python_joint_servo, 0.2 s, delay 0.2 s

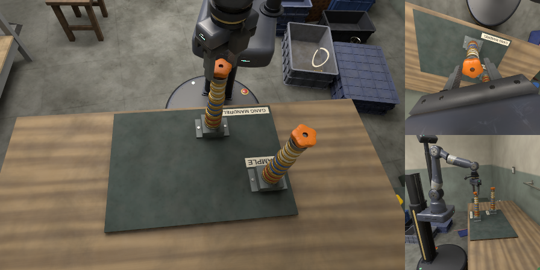R joints -3 15 92 0 73 -45, 437 17 275, 0 -1 -100, -75 66 -1, 54. Torso joints 510. Base. Camera 820 31 674, -47 -5 -88, -18 98 4
arm.servo_j([-0.048, 0.258, 1.607, -0.008, 1.276, -0.793])
arm.gripper.move(0.054)
torso.move(0.510)
base.move(0.000, 0.000, 0.000)

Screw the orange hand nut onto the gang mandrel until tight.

arm.servo_j([-0.048, 0.256, 1.609, -0.007, 1.272, -1.731])
